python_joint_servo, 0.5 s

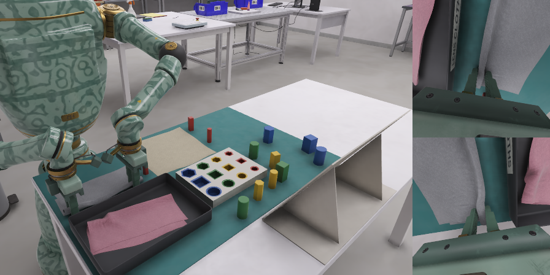R joints 34 11 -32 93 149 142 70, 465 -141 766, -2 0 -100, 100 -1 -2, 18. L joints 86 14 -110 83 103 -78 4, 471 50 766, -2 0 -100, -100 1 2, 18. Torso joints 297. Base. Camera 1198 -311 1367, -64 59 -49, 67 74 1
right.servo_j([0.598, 0.198, -0.557, 1.629, 2.600, 2.476, 1.213])
right.gripper.move(0.018)
left.servo_j([1.500, 0.251, -1.919, 1.452, 1.794, -1.362, 0.078])
left.gripper.move(0.018)
torso.move(0.297)
base.move(0.000, 0.000, 0.000)

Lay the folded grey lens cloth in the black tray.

right.servo_j([0.598, 0.190, -0.547, 1.610, 2.601, 2.458, 1.210])
right.gripper.move(0.014)
left.servo_j([1.497, 0.246, -1.920, 1.439, 1.786, -1.360, 0.074])
left.gripper.move(0.014)
